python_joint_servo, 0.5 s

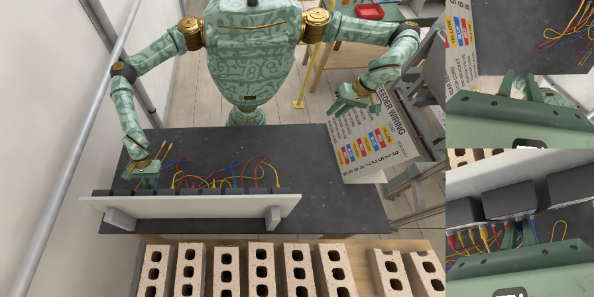R joints 89 58 -95 80 94 -64 45, 609 -404 198, 46 1 -89, 0 -100 -1, 13. L joints 89 77 -73 120 142 -105 75, 371 293 313, -1 -34 -94, -5 -94 34, 26. Torso joints 378. Base. Camera 894 -73 969, -51 -6 -86, -1 100 -7
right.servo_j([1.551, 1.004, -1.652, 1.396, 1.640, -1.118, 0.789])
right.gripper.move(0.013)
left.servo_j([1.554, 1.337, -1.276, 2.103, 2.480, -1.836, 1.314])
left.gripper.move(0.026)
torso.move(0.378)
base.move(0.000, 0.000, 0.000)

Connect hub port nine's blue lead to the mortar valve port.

right.servo_j([1.551, 1.019, -1.653, 1.427, 1.611, -1.110, 0.811])
right.gripper.move(0.026)
left.servo_j([1.556, 1.340, -1.275, 2.106, 2.482, -1.836, 1.316])
base.move(0.000, 0.000, 0.002)
